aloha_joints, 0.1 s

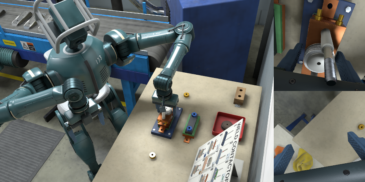R joints 127 42 -99 107 -59 97 -114, 385 -158 276, 0 0 -100, 0 100 0, 110. L joints 107 53 -112 120 -84 84 5, 376 227 78, -5 10 -99, -86 -50 0, 68. Torso joints 367. Base. Camera 1063 -327 1076, -62 37 -69, 59 80 -11
[1.875, 0.921, -1.952, 2.102, -1.471, 1.474, 0.092, 0.62, 2.217, 0.728, -1.726, 1.875, -1.030, 1.696, -1.998, 1.00, 0.367, 0.000, 0.000, 0.000]

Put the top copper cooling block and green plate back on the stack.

[1.895, 0.924, -1.936, 2.103, -1.447, 1.497, 0.088, 0.62, 2.217, 0.728, -1.725, 1.875, -1.030, 1.697, -1.998, 1.00, 0.367, 0.000, 0.000, 0.000]
